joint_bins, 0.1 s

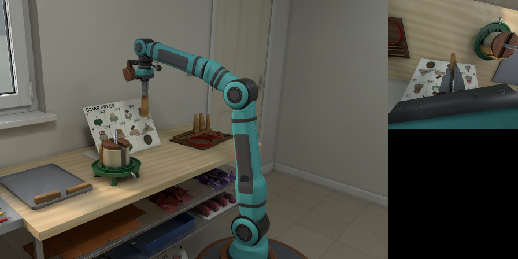R joints -14 5 73 0 102 -14, 668 149 357, 0 0 -100, -47 88 0, 6. Base. Camera -733 1117 671, 70 -66 -28, -68 -74 4

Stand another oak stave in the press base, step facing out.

119 128 126 128 129 149 15 128 128 128
